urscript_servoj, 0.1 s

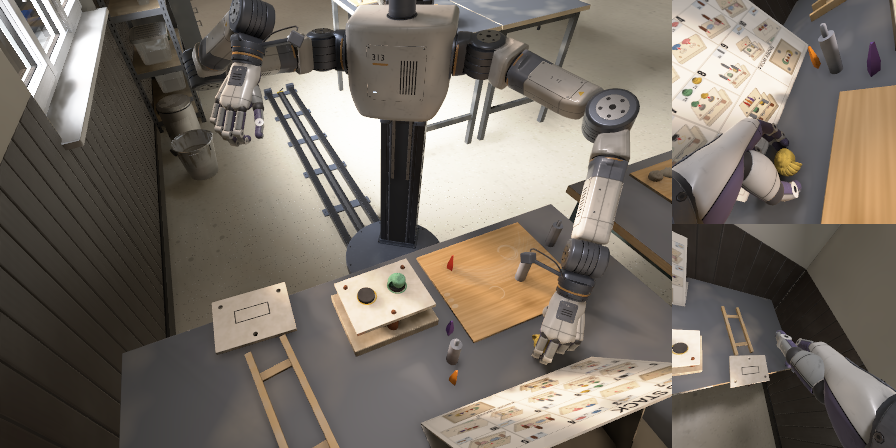R joints 97 49 -61 108 71 -104 57, 540 -230 442, 0 0 -100, 99 -11 0, 0, tips 65 95 80, 23 81 105, 5 84 111, -13 79 106, -32 69 91. L joints 80 56 -115 67 101 -20 -3, 638 435 17, -1 0 -100, -98 19 1, 53, tips 15 -13 124, 23 -82 125, 7 -81 125, -10 -40 66, -21 -39 59. Torso joints 710. Base. Camera 1163 162 878, -66 -25 -71, -27 96 -8
servoj([1.6914, 0.8586, -1.0596, 1.8903, 1.2382, -1.8191, 0.9935]) # right
rq_move(255) # right
set_thumb([0.065, 0.095, 0.080]) # right
set_index([0.023, 0.081, 0.105]) # right
set_middle([0.005, 0.084, 0.111]) # right
set_ring([-0.013, 0.079, 0.106]) # right
set_little([-0.032, 0.069, 0.091]) # right
servoj([1.3891, 0.9753, -2.0072, 1.1674, 1.7664, -0.3544, -0.0607]) # left
rq_move(113) # left
set_thumb([0.015, -0.013, 0.124]) # left
set_index([0.023, -0.082, 0.125]) # left
set_middle([0.007, -0.081, 0.125]) # left
set_ring([-0.010, -0.040, 0.066]) # left
set_little([-0.021, -0.039, 0.059]) # left
set_torso([0.710])
set_base([0.000, 0.000, 0.0000])

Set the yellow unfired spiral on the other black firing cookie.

set_thumb([0.064, 0.096, 0.080]) # right
set_index([0.024, 0.081, 0.105]) # right
set_ring([-0.014, 0.078, 0.106]) # right
set_little([-0.031, 0.069, 0.091]) # right
servoj([1.3895, 0.9753, -2.0083, 1.1684, 1.7645, -0.3542, -0.0582]) # left
rq_move(129) # left
set_thumb([0.015, -0.019, 0.124]) # left
set_index([0.023, -0.076, 0.125]) # left
set_middle([0.007, -0.075, 0.125]) # left
set_ring([-0.010, -0.040, 0.065]) # left
set_base([0.000, 0.000, -0.0002])
